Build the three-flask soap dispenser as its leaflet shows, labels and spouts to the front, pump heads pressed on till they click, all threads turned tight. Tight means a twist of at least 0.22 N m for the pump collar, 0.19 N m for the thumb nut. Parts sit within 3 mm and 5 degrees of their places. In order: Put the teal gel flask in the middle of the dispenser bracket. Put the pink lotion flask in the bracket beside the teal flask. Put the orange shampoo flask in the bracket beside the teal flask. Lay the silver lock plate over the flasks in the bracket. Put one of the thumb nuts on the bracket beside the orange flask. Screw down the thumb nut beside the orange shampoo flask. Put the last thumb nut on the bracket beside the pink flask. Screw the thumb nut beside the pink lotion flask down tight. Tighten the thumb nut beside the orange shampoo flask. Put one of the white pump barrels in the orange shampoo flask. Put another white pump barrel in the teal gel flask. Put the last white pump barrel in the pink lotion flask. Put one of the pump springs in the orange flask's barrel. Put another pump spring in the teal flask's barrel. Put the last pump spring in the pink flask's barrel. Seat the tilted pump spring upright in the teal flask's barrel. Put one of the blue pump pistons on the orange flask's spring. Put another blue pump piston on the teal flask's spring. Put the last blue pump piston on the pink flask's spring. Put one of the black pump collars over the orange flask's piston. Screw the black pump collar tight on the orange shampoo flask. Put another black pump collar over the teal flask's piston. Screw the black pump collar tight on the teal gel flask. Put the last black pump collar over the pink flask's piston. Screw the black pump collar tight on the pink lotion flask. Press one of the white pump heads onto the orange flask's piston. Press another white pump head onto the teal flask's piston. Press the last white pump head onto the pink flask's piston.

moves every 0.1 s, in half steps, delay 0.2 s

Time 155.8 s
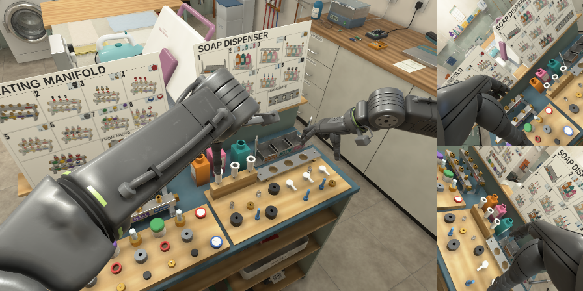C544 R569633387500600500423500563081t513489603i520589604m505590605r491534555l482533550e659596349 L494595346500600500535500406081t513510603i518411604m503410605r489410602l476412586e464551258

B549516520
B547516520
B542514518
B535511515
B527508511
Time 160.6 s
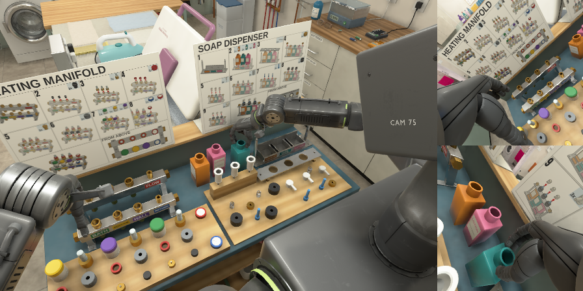C544 R522668428500600500417500555030t513517604i520561605m505560605r491534556l482533550e610612387 L435616325500600500545500411081t513510603i518411604m503410605r489410602l476412586e433595233

Rt500501500i500495500m500495500
Ri500499500m500499500
R502496500t500510498i500496499m500496498r500500499l500500499
R502476500500506500500t501520495i499493498m500493497r500500497l500500498
R502450500500512500500t502524493i499490497m500490496l501500498
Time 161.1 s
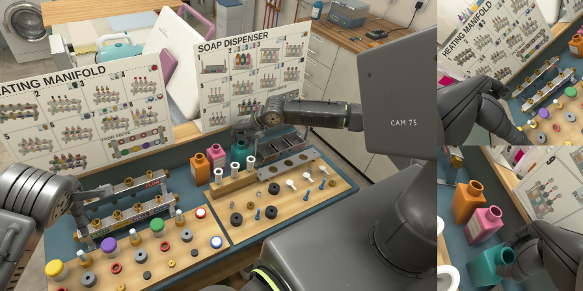C544 R522668428500600500417500555027t513518605i520557606m505557606r491534556l482533550e610612387 L435616325500600500545500411081t513510603i518411604m503410605r489410602l476412586e433595233

R502420498500526500500t502522493l501500498
R504400497500536500500t502523493i498488497m499488496r500500498l501500498
R504390497502544500500r500500498
R504390499500546500500r500500498l500500498e489452510
R511398502500548500500e489452508
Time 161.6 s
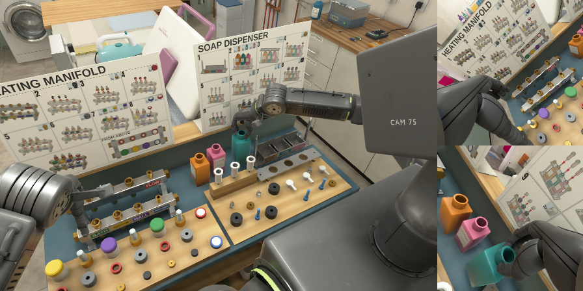C544 R522654428500600500427500568023t513521604i520557606m505556605r492534552l483533547e611607387 L435616325500600500545500411081t513510603i518411604m503410605r489410602l476412586e433595233

R519408507500548500500i499488496r500500498l500500498e493442507
R533424515500548500500e499438504 Le498498500
R546442521500548500500e506434501 Le498498502
R561460529500548500500r500501498l500501499e514438498
R574476535500548500500e521446495
